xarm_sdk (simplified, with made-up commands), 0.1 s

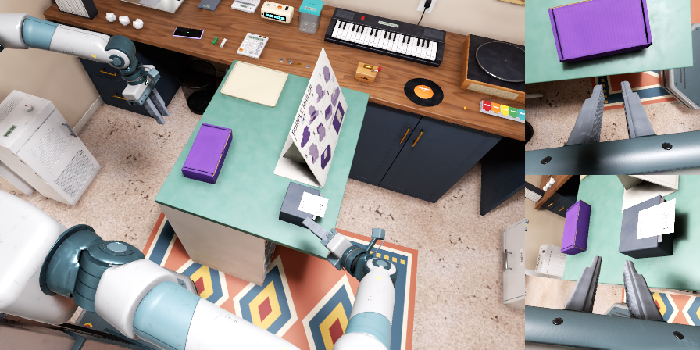R 413 -573 193, 50 66 -56, 0 -65 -76, 32. L 610 9 206, 1 -24 -97, -100 -6 0, 26. Base. Camera 23 -558 1101, 47 17 -86, 35 -94 1
right.set_servo_cartesian([413.4, -573.0, 192.9, -126.3, -18.8, -23.6])
right.set_gripper_position(215)
left.set_servo_cartesian([609.6, 9.2, 205.6, 179.8, -14.0, -86.6])
left.set_gripper_position(171)
base.move(0.0, 0.0, 0.0)

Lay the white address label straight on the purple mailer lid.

right.set_servo_cartesian([413.8, -573.0, 192.6, -126.2, -18.8, -23.6])
left.set_servo_cartesian([610.0, 9.2, 205.2, 179.7, -14.0, -86.6])
base.move(-3.0, -12.6, 1.4)
